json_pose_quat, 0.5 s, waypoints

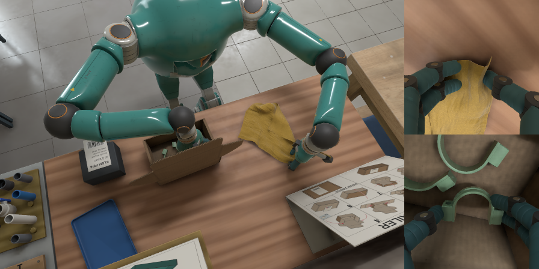R 487 -116 826, 18 8 -98, -38 93 0, 58, tips 0 -40 145, 12 28 146, -12 41 147. L 607 220 795, 0 0 -100, 64 -77 0, 22, tips 0 20 144, 12 -20 145, -12 -19 145. Base. Camera 715 -180 1646, -33 13 -93, 33 94 1
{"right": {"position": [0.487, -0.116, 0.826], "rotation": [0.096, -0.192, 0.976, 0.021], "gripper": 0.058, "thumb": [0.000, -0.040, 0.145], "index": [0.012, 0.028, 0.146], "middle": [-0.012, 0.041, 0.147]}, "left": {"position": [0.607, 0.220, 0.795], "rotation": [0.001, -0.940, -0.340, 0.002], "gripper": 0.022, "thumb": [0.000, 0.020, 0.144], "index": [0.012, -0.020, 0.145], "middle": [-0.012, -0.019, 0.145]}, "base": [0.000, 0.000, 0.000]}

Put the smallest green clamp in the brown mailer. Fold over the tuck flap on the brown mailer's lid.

{"right": {"position": [0.489, -0.115, 0.807], "rotation": [0.096, -0.193, 0.976, 0.021], "gripper": 0.043, "thumb": [0.000, -0.005, 0.136], "index": [0.012, 0.011, 0.141], "middle": [-0.012, 0.013, 0.141]}, "left": {"position": [0.609, 0.221, 0.781], "rotation": [0.000, -0.941, -0.339, 0.003], "gripper": 0.027, "thumb": [0.000, 0.023, 0.146], "index": [0.012, -0.021, 0.147], "middle": [-0.012, -0.020, 0.147]}}
